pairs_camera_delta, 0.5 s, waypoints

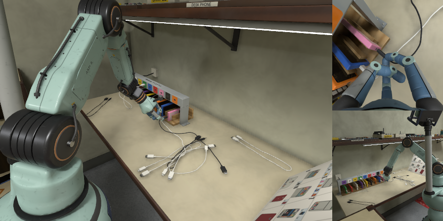R -23 43 984, 61 64 46, -55 77 -33, 11, tips 0 29 102, 5 -2 143, -6 -2 143. Base. Camera 536, 1 -89 -46

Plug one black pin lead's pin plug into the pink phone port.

position x=+5 y=-2 z=+5 rotation rx=+0.1 ry=-0.5 rz=-0.3 grip=+3 thumb thumb_x=+0 thumb_y=+0 thumb_z=+0 index index_x=-13 index_y=-2 index_z=-7 middle middle_x=+12 middle_y=-2 middle_z=-7 | base forward=+0 left=+0 turn_left=+0.0
